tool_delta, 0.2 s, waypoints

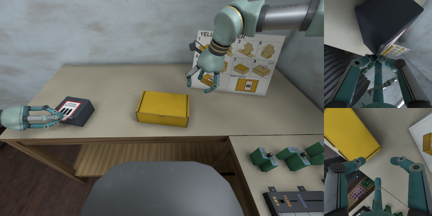R 152 342 440, -15 98 13, 97 12 23, 66, tips 0 -41 147, 36 21 146, -35 20 147. L -420 430 335, 80 45 40, -28 -30 91, 2, tips 0 8 147, 9 -5 148, -8 -3 148. Base. Head 0 48. Camera 516, 0 75 67, 100 0 0

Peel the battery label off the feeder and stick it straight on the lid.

R500500500500500500501t500501500i500500500m500500500 L500500501500500500498t500490493i482511488m517509488 B500500500 E499500
